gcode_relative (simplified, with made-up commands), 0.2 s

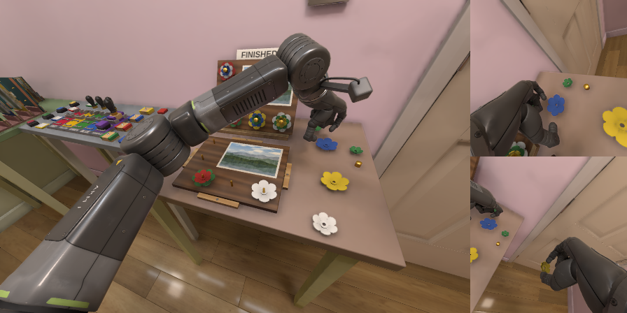R 510 -257 1026, 0 0 -100, 98 -21 0, 10, tips 15 30 124, 15 66 125, 7 44 70, -10 41 63, -21 40 57. L 646 -40 891, 0 1 -100, -76 65 1, 34, tips 15 -13 110, 15 -80 111, 6 -43 74, -9 -40 66, -22 -39 60. Base. Head 20 26. Camera 234 30 1172, 68 31 -67, 33 -94 -10

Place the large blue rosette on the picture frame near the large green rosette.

T1 G91 G1 X0.0 Y0.0 Z0.0 A0.0 B0.0 C0.0 S8.9
T2 G91 G1 X9.2 Y-14.0 Z-10.5 A-0.1 B0.3 C-1.8 S33.7
